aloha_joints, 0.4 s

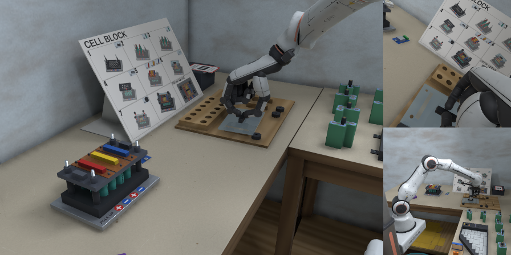R joints 48 33 86 27 63 -98, 589 -377 35, -2 11 -99, 98 18 0, 0, tips 24 52 155, 26 80 157, 9 62 94, -14 58 84, -30 58 76. Torso joints 395. Base. Camera 173 497 469, 51 -74 -44, -83 -56 0
[0.837, 0.584, 1.497, 0.480, 1.091, -1.717, 0.00, 0.024, 0.052, 0.155, 0.026, 0.080, 0.157, 0.009, 0.062, 0.094, -0.014, 0.058, 0.084, -0.030, 0.058, 0.076, 0.395, 0.000, 0.000, 0.000]

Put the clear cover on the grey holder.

[0.817, 0.525, 1.508, 0.447, 1.119, -1.669, 0.00, 0.025, 0.060, 0.151, 0.027, 0.073, 0.153, 0.009, 0.064, 0.089, -0.014, 0.060, 0.080, -0.031, 0.059, 0.072, 0.396, 0.000, 0.000, 0.000]
